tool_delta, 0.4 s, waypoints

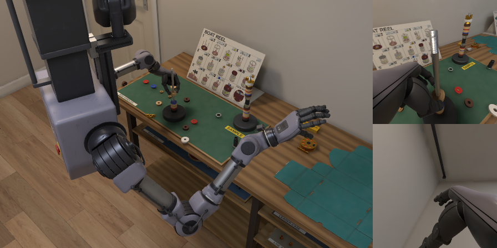R 408 874 1001, 98 18 8, 19 -98 -1, 96, tips 15 -12 123, 26 105 124, 5 106 125, -16 106 122, -40 102 103. L -85 1208 1635, 21 87 -45, -84 -8 -54, 13, tips 14 -27 124, 22 -66 125, 5 -45 63, -12 -43 56, -28 -40 50. Base. Camera 1369, -1 66 75, 100 1 0

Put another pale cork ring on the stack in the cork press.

R500500500i500500500r500500500 L480497535500500500487t503486496i499512497m500500500r500500500l500500500
